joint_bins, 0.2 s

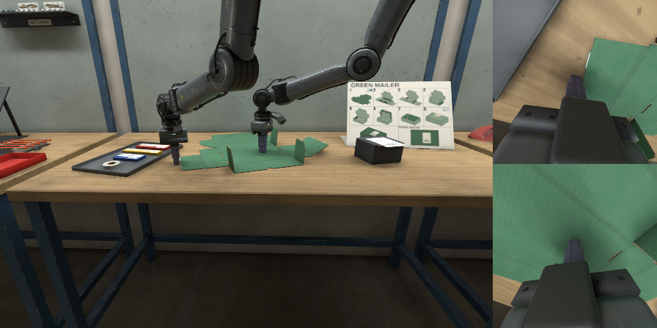R joints 13 -4 -36 64 -18 -76 18, 405 11 15, 0 0 -100, 58 -81 0, 0. L joints 6 1 16 72 6 -78 -30, 439 356 12, 0 0 -100, -16 -99 0, 0. Torso joints 667. Base. Camera -485 511 323, 85 -40 -34, -44 -90 -2

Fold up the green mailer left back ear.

128 128 128 128 128 128 128 0 127 127 126 130 129 128 129 0 128 128 128 128
